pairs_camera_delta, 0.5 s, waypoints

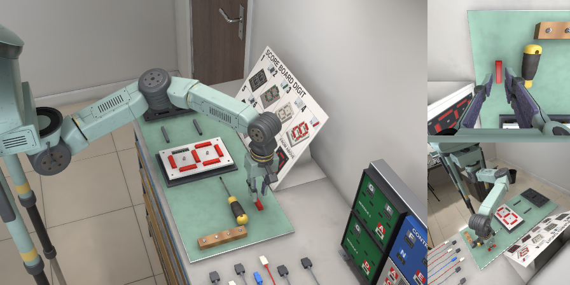R 133 145 1393, 0 74 67, -94 22 -25, 25. Base. Camera 1115, 0 -74 -67

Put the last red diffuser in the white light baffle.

position x=-1 y=+21 z=+22 rotation rx=+0.0 ry=+0.1 rz=+0.0 | base forward=+0 left=+0 turn_left=+0.0
